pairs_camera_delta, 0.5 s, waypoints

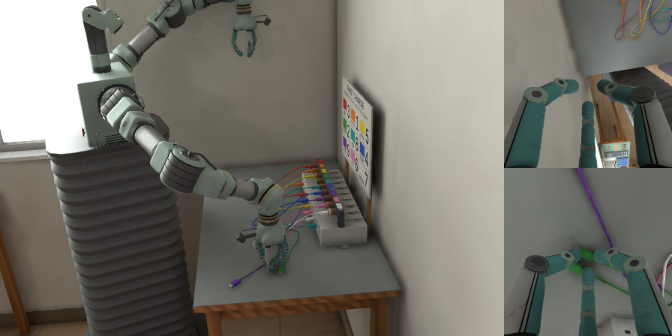R 60 287 1551, 7 90 43, 19 -43 88, 21, tips 0 -19 147, 15 9 147, -16 9 146. L -21 -456 2026, 7 92 39, 37 34 -86, 30, tips 0 23 147, 20 -11 147, -20 -11 147. Camera 902, -7 -92 -39

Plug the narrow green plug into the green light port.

R: position x=+0 y=+17 z=+7 grip=-12 thumb thumb_x=+0 thumb_y=+7 thumb_z=-3 index index_x=-8 index_y=-4 index_z=-3 middle middle_x=+7 middle_y=-4 middle_z=-3 | L: position x=+0 y=+0 z=+0 grip=+1 thumb thumb_x=+0 thumb_y=+0 thumb_z=+0 index index_x=+1 index_y=+0 index_z=+0 middle middle_x=+0 middle_y=+0 middle_z=+0
